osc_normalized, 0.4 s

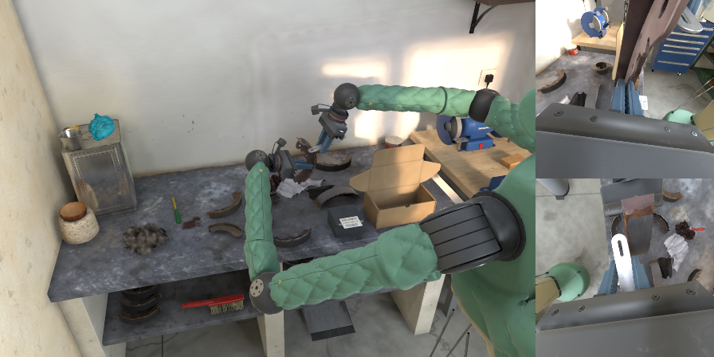R 777 205 419, 15 34 -93, 99 -3 15, 23. L 820 232 324, -6 -96 -28, -98 11 -14, 3. Base. Camera -413 845 1209, 78 -28 -57, -36 -93 -4

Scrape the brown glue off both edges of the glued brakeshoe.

[0.051, -0.110, -0.469, 0.386, -0.040, 0.068, 0.99, -0.001, 0.004, 0.000, 0.000, 0.000, 0.000, 1.00, 0.000, 0.000, 0.001]
